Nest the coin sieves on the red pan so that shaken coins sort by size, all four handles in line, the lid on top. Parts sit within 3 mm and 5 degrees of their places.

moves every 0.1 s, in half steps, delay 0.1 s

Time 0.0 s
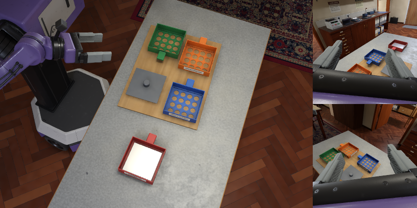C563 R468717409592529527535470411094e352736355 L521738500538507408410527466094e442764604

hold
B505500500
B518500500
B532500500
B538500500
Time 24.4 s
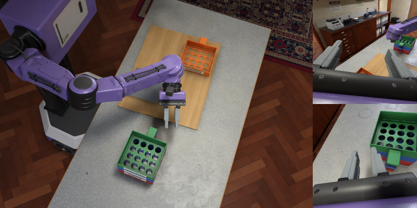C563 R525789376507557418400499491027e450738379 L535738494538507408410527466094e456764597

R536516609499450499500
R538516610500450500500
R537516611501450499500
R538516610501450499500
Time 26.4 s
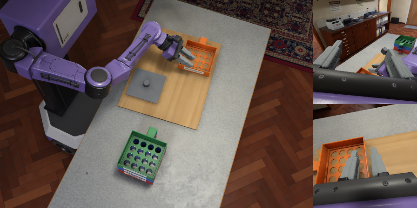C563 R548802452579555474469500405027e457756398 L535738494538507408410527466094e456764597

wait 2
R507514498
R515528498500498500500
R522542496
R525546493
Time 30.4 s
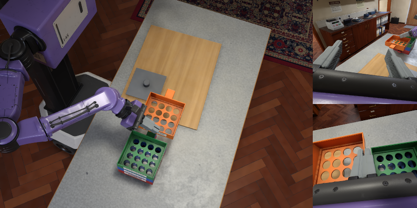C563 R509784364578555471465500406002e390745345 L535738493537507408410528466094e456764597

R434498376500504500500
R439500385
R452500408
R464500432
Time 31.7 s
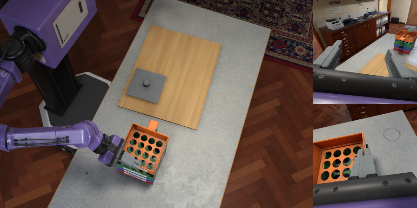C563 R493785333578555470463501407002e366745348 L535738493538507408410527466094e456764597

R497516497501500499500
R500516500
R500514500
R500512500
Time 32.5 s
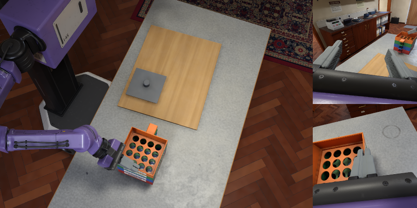C563 R492789332578555470463501407002e367745348 L535738493538507408410528466094e456764597

R500500500500500500525
hold
hold
hold
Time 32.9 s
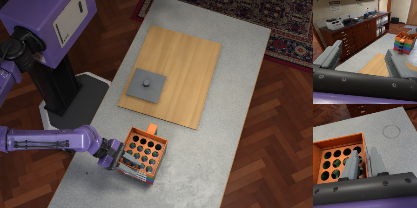C563 R492789332578555470463501407027e367745348 L535738493538507408410528466094e456764597

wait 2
R496482502
R492462506
R488430511
R491414522501500501503
R514428547501504501500
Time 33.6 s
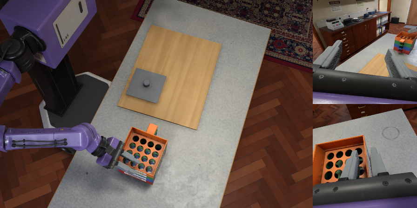C563 R491784333578555470463501407027e365745348 L535738493538507408410527466094e456764597

R541458577500506503504
R563492600500508503500e587498476 Le500498500
R571512610500508503503
R568524616501508501500
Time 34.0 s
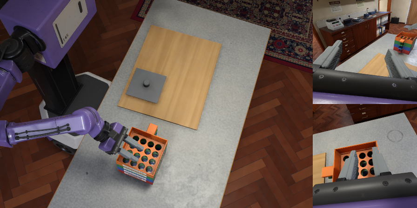C563 R497775345576556467460501408035e375744346 L535738493538507408410528466094e456764597

R560528619501508501500
R550530624501510501500
R540532625500510503505
R532536629500510503500
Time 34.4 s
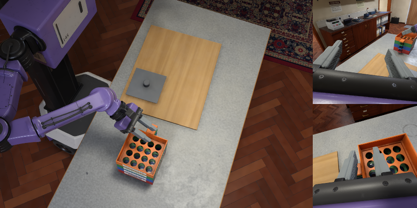C563 R506780362574557465456501410035e390744345 L535738493538507408410528466094e456763597

R523538629500508503503e619510524
R512542630501508501500
R502542629501508501500
R491544629501508501500
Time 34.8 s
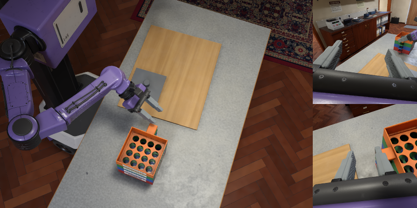C563 R510786383571558461452501412043e410745348 L535738493538507408410527466094e456763597

R484546628500508503504
R474546627500508503500
R468546625500508503500
R459548622
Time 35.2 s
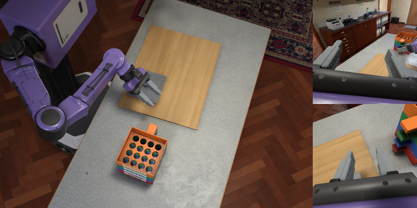C563 R507794407569559458447501415047e432745360 L535738493538507408410527466094e456763597

R455548618501506501504
R456546611501506501500
R460540598500506503500
R469532579
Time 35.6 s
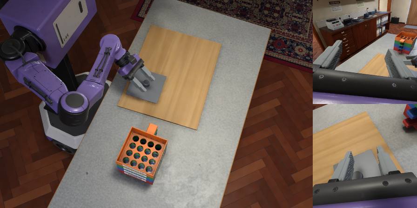C563 R500802426567560455444501417051e447746374 L535738493538507408410528466094e456763597

R475524558
R486514533501502501500
hold
hold
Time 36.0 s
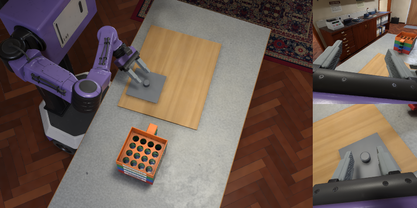C563 R496806436565560454443500418051e451747381 L535738494538507408410527466094e456764597

hold
R507514495
R514528491
R519542488
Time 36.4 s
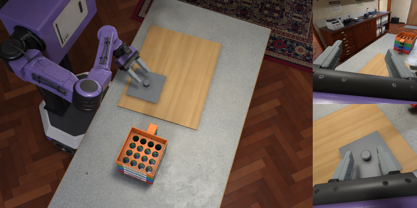C563 R497808435565561454442500418051e451748381 L535738494538507408410528466094e456764597

R522548485
R521544486
R515538489
R510524492
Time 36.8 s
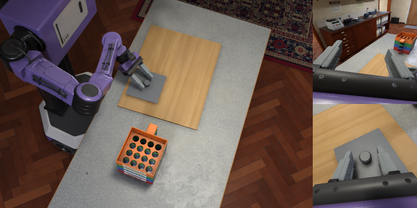C563 R501815433565561454442500418051e450753380 L535738493538507408410527466094e456764597

hold
hold
hold
hold
R500498500500500500460
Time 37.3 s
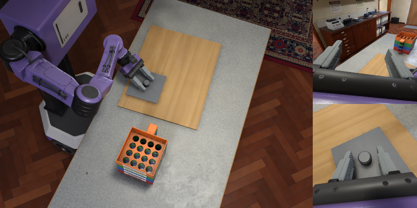C563 R501817433565561454442500418051e450755380 L535738494538507408410527466094e456764597

R500498500500500500460
R500500500499500499467
hold
hold
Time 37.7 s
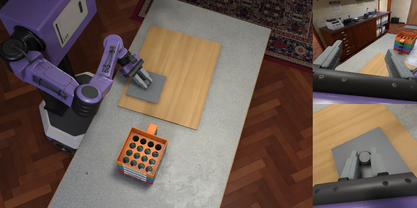C563 R501817433565561454442500418026e450755380 L535738493538507408410527466094e456764597

R500500500
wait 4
R500482500
R500460500
R500428500
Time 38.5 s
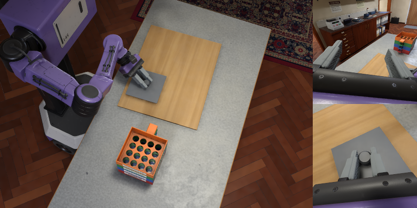C563 R501815433565560454442500418026e450754380 L535738493538507408410527466094e456764597

R500406497
R499390477
R498388455
R496398424500502500500
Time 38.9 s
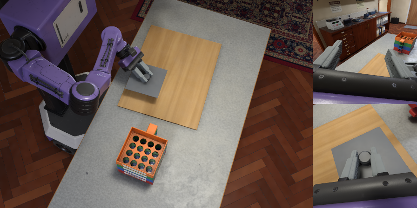C563 R501800431565560454443500418026e449746378 L535738494538507408410527466094e456764597

R495412401e425468419
R496426386500504500500
R494436379500504500500
R494446373
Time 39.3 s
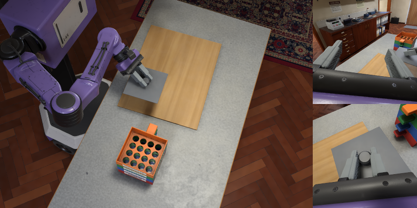C563 R501785413565561454442500419026e434739361 L535738493537507408410528466094e456764597

R494452370500504500500
R493460367
R493468367499504499500
R493478364499504499500
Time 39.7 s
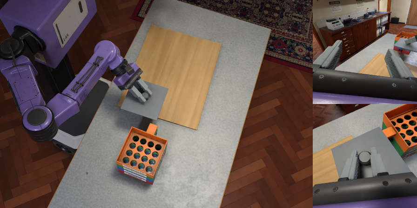C563 R500778391564561453440500420026e415739350 L535738493538507408410528466094e456764597

R493486364
R495496363500504500500
R493502364500504500500
R492510372500504500500
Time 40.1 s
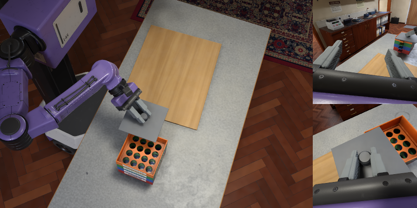C563 R499776369563561451439500421026e398742345 L535738493538507408410528466094e456763597

R493512386
R494512411
R497510435500502500500
R497508462
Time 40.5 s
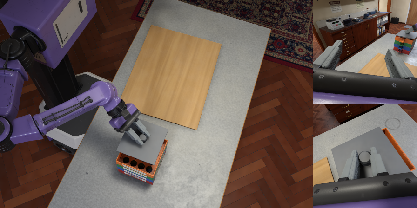C563 R499778352562561451438500422026e388743345 L535738493538507408410528466094e456763597

hold
hold
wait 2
R500504492
R501510484
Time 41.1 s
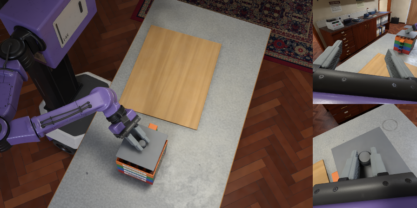C563 R498779350562561450437500422026e387743345 L535738493538507408410528466094e456763597

R499516483
R501516490
R500516494
R500516500
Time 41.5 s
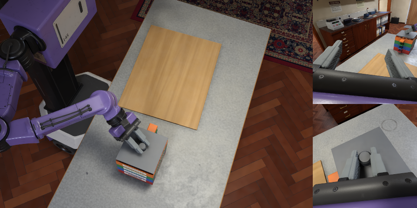C563 R499781348562561450437500422026e386744345 L535738493538507408410528466094e456763597

R500516500
R500514500
R500508500
hold
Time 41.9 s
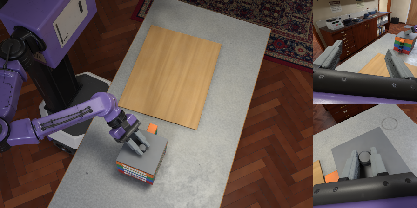C563 R499784348562561450437500422026e387744345 L535738493538507408410527466094e456763597

hold
hold
R500500500499500501525
hold
hold
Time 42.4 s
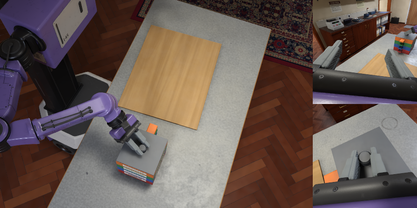C563 R499784348562561450437500422029e387745345 L535738493538507408410528466094e456763597

hold
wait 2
R492486506
R482472511500500500503
R465452514
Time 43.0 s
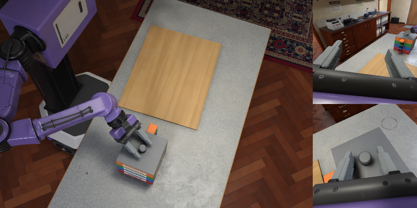C563 R498784348561561450437499422051e387744345 L535738493538507408410527466094e456763597

R447440511500500500508
R426434495
R410438475500500500509
R400444461
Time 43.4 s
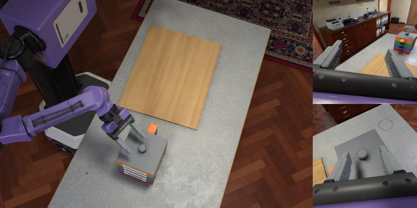C563 R489774349562561450437499422071e375742346 L535738494537507408410527466094e456763597

R397448455501500499506
R403454455
R415460460
R433470469
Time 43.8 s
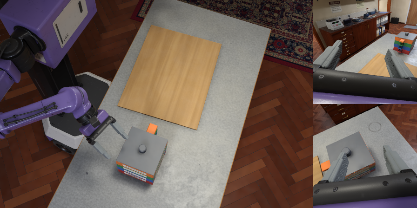C563 R475766343562560450437500422077e360743350 L535738493537507408410528466094e456763597

R451478477e450502528
R472488486
R487494494499500501503
hold
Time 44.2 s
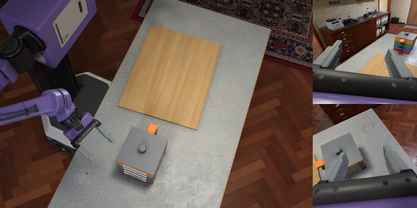C563 R465762338562560450437500422077e349744356 L535738493538507408410528466094e456763597

hold
hold
hold
hold
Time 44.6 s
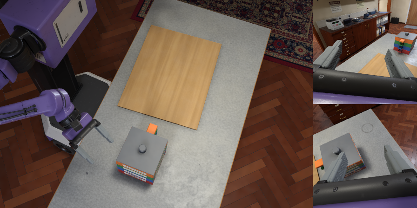C563 R465762338562560450437499422080e349744356 L535738493538507408410528466094e456763597

hold
hold
hold
hold
